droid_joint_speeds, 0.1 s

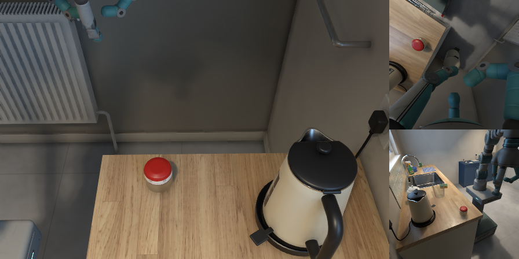R joints -66 13 1 73 -1 94 -27, 308 456 301, 1 -2 -100, -4 100 -2, 19, tips 0 0 179, 25 14 132, -25 14 132. Camera 486 -192 786, 2 64 -77, 100 -2 1

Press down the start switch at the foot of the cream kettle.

[0.20, -0.19, 0.12, 0.33, -0.39, -0.13, -0.71, 0.90, 0.000, 0.000, 0.000, 0.000, 0.000, 0.000, 0.000, 0.000, 0.000]
